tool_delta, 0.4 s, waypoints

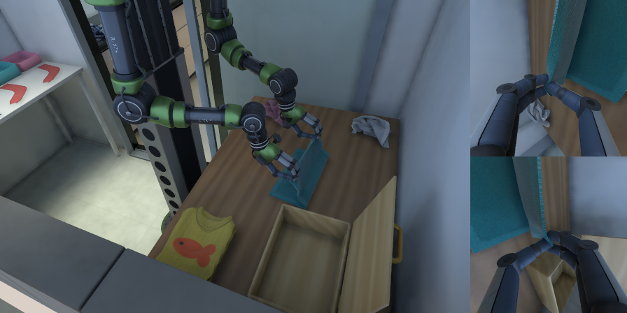R 131 697 617, 69 62 -38, 54 -79 -30, 0, tips 0 -5 142, 12 6 144, -12 5 144. L 241 697 810, 69 61 -38, -54 79 30, 0, tips 0 5 141, 12 -8 144, -12 -9 145. Base. Camera 813, -5 69 72, 100 7 0

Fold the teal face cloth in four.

R502470495500500500500t500517490i500487494m500487494 L498529497499500500500t500485492i500513494m500515493 B500500500
